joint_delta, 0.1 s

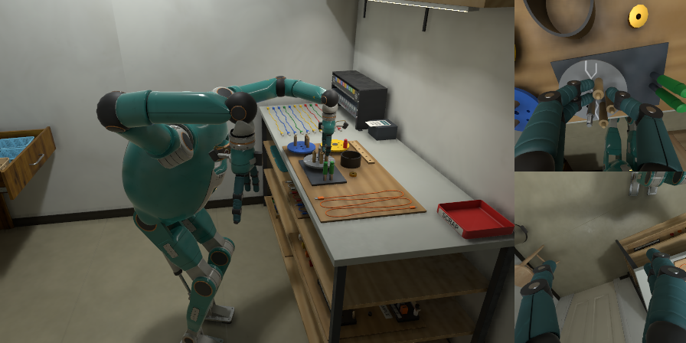R joints 52 133 -25 100 -51 90 96, 367 -485 296, 0 0 -100, 0 100 0, 126, tips 0 -75 146, 12 74 147, -12 74 147. L joints 91 77 -61 99 -88 90 -38, 525 304 101, 1 0 -100, 16 -99 0, 17, tips 0 17 145, 12 -16 146, -12 -17 147. Torso joints 402. Base. Camera 592 -1274 785, -21 87 -45, 97 22 -2

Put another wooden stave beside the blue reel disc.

L500500500500500500502490t500496500i500504500m500504500 B500500500
